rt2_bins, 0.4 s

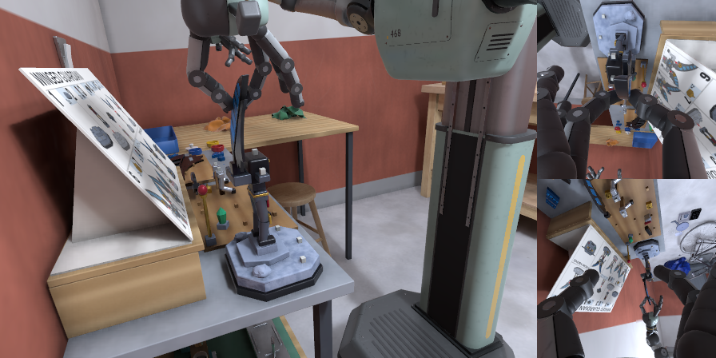R 519 -350 346, 17 56 -81, -95 31 1, 65, tips 0 -43 145, 23 101 131, 0 40 147, -23 101 131. L 604 208 300, -8 -34 -94, 99 -9 -5, 2, tips 0 10 143, 23 -77 145, 0 -9 146, -23 -77 145. Base. Camera 706 629 345, -29 -89 -34, -94 34 -8

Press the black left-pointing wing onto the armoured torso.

0 127 128 128 128 128 128 124 128 128 128 128 128 128 128 128 128 128 128 128 127 125 113 128 128 128 255 128 122 124 128 127 128 128 134 122 128 127 128 128 128 128
